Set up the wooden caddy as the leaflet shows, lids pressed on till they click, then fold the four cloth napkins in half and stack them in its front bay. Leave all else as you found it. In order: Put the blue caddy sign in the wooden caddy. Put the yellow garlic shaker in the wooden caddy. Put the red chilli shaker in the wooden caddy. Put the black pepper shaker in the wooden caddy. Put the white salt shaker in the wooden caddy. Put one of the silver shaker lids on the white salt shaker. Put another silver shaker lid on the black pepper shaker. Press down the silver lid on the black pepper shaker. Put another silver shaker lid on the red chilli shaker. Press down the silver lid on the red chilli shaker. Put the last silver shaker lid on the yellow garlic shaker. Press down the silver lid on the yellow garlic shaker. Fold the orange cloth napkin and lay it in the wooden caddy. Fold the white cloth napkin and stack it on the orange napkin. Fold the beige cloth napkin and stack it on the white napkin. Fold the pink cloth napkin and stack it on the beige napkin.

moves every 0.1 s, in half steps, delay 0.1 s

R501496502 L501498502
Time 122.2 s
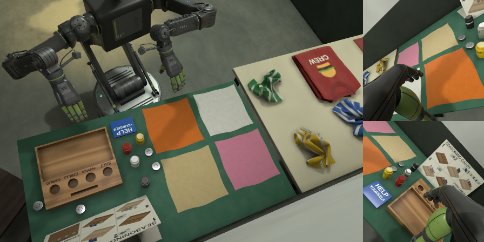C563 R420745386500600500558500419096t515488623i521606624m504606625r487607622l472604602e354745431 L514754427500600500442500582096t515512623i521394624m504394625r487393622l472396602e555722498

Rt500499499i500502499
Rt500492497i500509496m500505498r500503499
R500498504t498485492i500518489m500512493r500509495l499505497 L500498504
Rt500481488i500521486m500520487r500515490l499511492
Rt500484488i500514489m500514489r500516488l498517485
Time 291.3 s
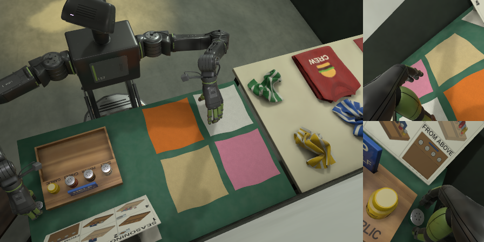C563 R382795297500600500544500410048t515515625i524578626m506578626r490540566l479539560e330744382 L554754390500600501464499593096t515512623i521394624m504394625r487393622l472396602e572738476

R500508500
R501510502
R501510502
R501508502
R499508503
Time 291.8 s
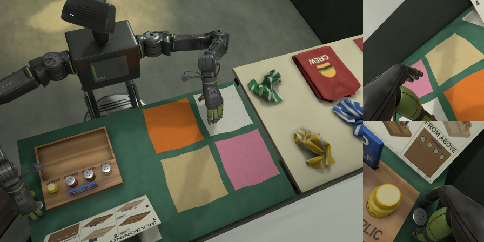C563 R382798297500600500544500410048t515515625i524578626m506578626r490540566l479539560e330745382 L554754390500600501464499593096t515512623i521394624m504394625r487393622l472396602e572738476

R499506503
hold
hold
Rt500503500i500496500m500496500
Rt500512500i500487500m500487500
Rt500512500
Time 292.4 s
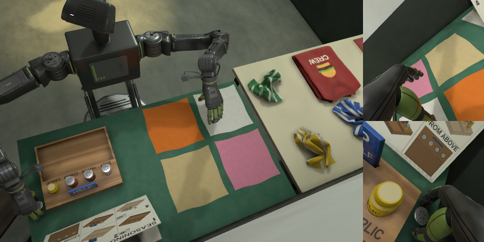C563 R382800297500600500544500410044t515517625i524576626m506576626r490540566l479539560e330745382 L554754390500600501464499593096t515512623i521394624m504394625r487393622l472396602e572738476

Rt500506500i500493500m500494500
Rt501510497i499494498m500496497r500500499l500500499
Rt502524493i498489496m499490495r500500497l500500498
Rt503531489i498485495m499487494l501500497
Rt504533489i498483495m499485495r500500497
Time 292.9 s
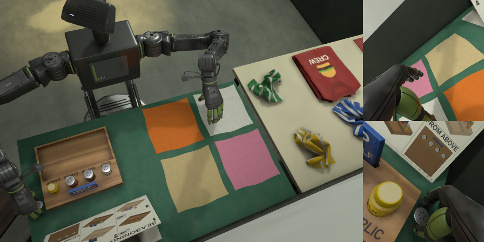C563 R382799297500600500544500410031t515523624i524569625m506568625r490540564l479539558e330745382 L554754390500600501464499593096t515512623i521394624m504394625r487393622l472396602e572738476

Rt504534488i497482495m500484494r500500497l501501497
Rt504533488i497482494r500500497
Rt503531489i497483495m500486494r500500497l500500498
Rt503528490i498484495m500487495r500500497l500500498
R500486500t503527491l500500498
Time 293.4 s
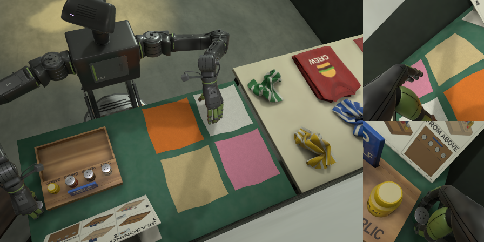C563 R382800297500600500544500410030t515523624i524569625m506568625r490540560l479539554e330745382 L554754390500600501464499593096t515512623i521394624m504394625r487393622l472396602e572738476

R500472500t503526492i498485496m500488496r500501498l500501498
R501458502i498486496
R501448502t503526492m499489496r500501498l500501499
R500442500t502525492r499501499l500501499
R500440500t502525493e504482498
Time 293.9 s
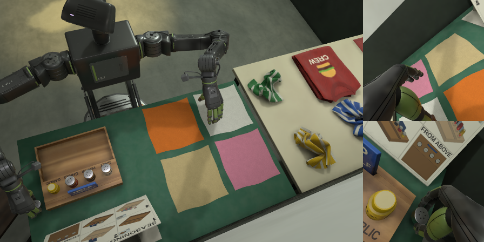C563 R382788297500600500544500410030t515523624i524569625m506568625r490541557l479541552e330743382 L554754390500600501464499593096t515512623i521394624m504394625r487393622l472396602e572738476

R506442506r500502499l500501499e502482499
R514442513e502486499
R527450524e502488499
R537458534
R545476544t503526492
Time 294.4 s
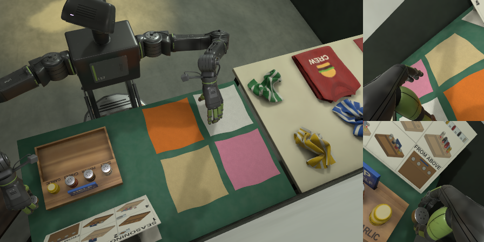C563 R386776301500600500544500410030t515523624i524569625m506568625r490543556l478542551e330739382 L554754390500600501464499593096t515512623i521394624m504394625r487393622l472396602e572738476

R549492551
R543502549
R534506541t503527491i498485495m500488495
R520512523
R508518510
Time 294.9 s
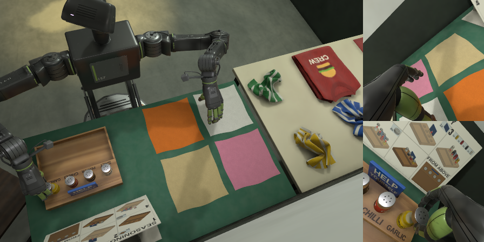C563 R397775312500600500544500410030t515523624i524569625m506568625r490543556l478542551e329740383 L554754390500600501464499593096t515512623i521394624m504394625r487393622l472396602e572738476

R501516502t503529490i498484495m500487495
Rt503530490
Rm500486495
hold
hold
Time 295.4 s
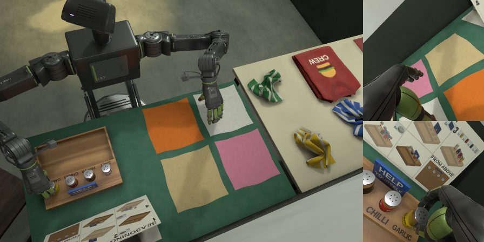C563 R397778313500600500544500410030t515523624i525569625m507568625r490543556l478542551e329740383 L554754390500600501464499593096t515512623i521394624m504394625r487393622l472396602e572738476

R501498502t504529491i497485496m499487495
R501502502
R501504502
R501506502t503527492m500488496
R501504502
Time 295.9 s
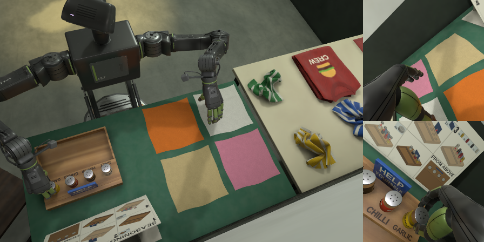C563 R398778313500600500544500410030t515523624i524569625m506568625r490543556l478542551e329741383 L554754390500600501464499593096t515512623i521394624m504394625r487393622l472396602e572738476

R501504502
hold
R499502503
R498502501
R498504501
